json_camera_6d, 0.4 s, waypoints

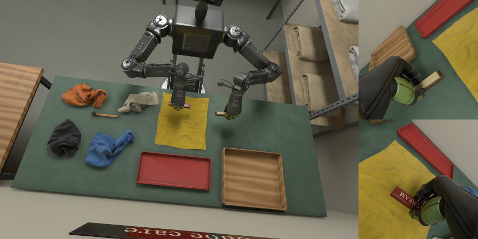R 4 -86 1013, -9 32 94, -5 94 -33, 17, tips 16 29 125, 21 60 126, 4 60 125, -12 59 122, -28 56 109. L 269 -35 992, -8 33 94, 9 -94 34, 11, tips 15 -32 124, 21 -59 125, 4 -59 125, -13 -58 121, -27 -57 109. Base. Camera 1005, 8 -33 -94
{"right": {"position": [0.004, -0.086, 1.013], "rotation": [0.995, 0.072, 0.068, -0.046, 0.944, -0.327], "gripper": 0.017, "thumb": [0.016, 0.029, 0.125], "index": [0.021, 0.060, 0.126], "middle": [0.004, 0.060, 0.125], "ring": [-0.012, 0.059, 0.122], "little": [-0.028, 0.056, 0.109]}, "left": {"position": [0.269, -0.035, 0.992], "rotation": [-0.992, -0.114, -0.049, 0.091, -0.936, 0.340], "gripper": 0.011, "thumb": [0.015, -0.032, 0.124], "index": [0.021, -0.059, 0.125], "middle": [0.004, -0.059, 0.125], "ring": [-0.013, -0.058, 0.121], "little": [-0.027, -0.057, 0.109]}, "base": [0.000, 0.000, 0.000]}

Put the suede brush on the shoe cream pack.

{"right": {"position": [0.057, -0.078, 1.049], "rotation": [0.993, 0.110, 0.050, -0.088, 0.941, -0.326], "gripper": 0.003, "thumb": [0.016, 0.046, 0.120], "index": [0.021, 0.052, 0.123], "middle": [0.004, 0.056, 0.124], "ring": [-0.012, 0.056, 0.121], "little": [-0.028, 0.057, 0.109]}, "left": {"position": [0.304, -0.043, 1.001], "rotation": [-0.987, -0.153, -0.038, 0.131, -0.931, 0.340], "gripper": 0.000, "thumb": [0.015, -0.045, 0.120], "index": [0.020, -0.051, 0.122], "middle": [0.004, -0.055, 0.124], "ring": [-0.013, -0.056, 0.120], "little": [-0.028, -0.058, 0.109]}, "base": [0.000, 0.000, 0.000]}
